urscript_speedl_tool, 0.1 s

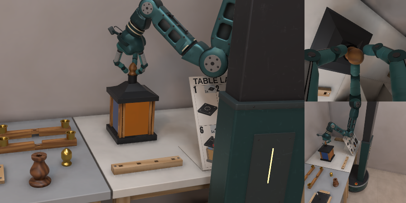R -52 333 1387, 5 88 48, 93 -22 30, 32, tips 0 -25 152, 22 12 152, -20 12 151. Base. Camera 1350, 2 31 95, 100 -5 0

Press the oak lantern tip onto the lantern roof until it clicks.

speedl(in_tool([0.006, 0.001, -0.010, 0.00, 0.00, 0.00]), a=5)
rq_move(192)
set_thumb([0.000, 0.000, 0.000])
set_index([0.000, 0.000, 0.000])
set_middle([0.000, 0.000, 0.000])
set_base([0.000, 0.000, 0.00])
